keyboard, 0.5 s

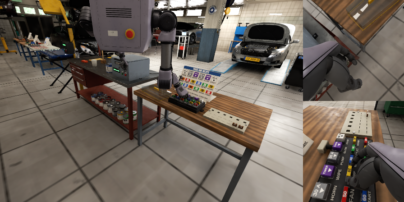R 329 555 1194, 29 85 44, 59 21 -78, 12, tips 15 29 124, 22 67 126, 5 45 63, -12 43 55, -28 40 50. L -303 413 1492, -41 82 -40, -72 -56 -40, 24, tips 15 -20 124, 23 -73 125, 5 -44 74, -11 -40 66, -27 -38 59. Base. Camera 631, 2 46 89, 100 -4 0

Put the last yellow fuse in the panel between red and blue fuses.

R> a1 f3 w2 k4 l4 x12 thumb 0 2 -1 index 0 -1 -1
